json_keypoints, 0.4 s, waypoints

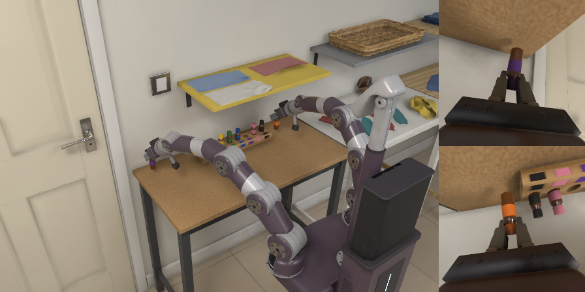R 658 -259 108, 78 0 -63, -1 100 0, 21. L 714 368 94, 75 13 -65, -17 99 0, 24. Base. Camera -606 872 1027, 71 -45 -54, -55 -84 -2
{"right": {"points": [565.4, -259.6, 183.3, 658.6, -279.7, 107.6, 658.3, -238.4, 107.6]}, "left": {"points": [623.6, 352.6, 171.4, 710.1, 389.5, 93.8, 717.4, 346.6, 93.7]}, "base": [0.0, 0.0, 0.000]}

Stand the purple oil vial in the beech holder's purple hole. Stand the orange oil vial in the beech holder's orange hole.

{"right": {"points": [558.6, -169.9, 184.3, 652.1, -183.2, 108.0, 650.4, -146.8, 108.3]}, "left": {"points": [606.5, 345.6, 179.1, 693.7, 379.5, 101.4, 699.8, 340.1, 101.3]}, "base": [0.0, -0.1, 0.000]}
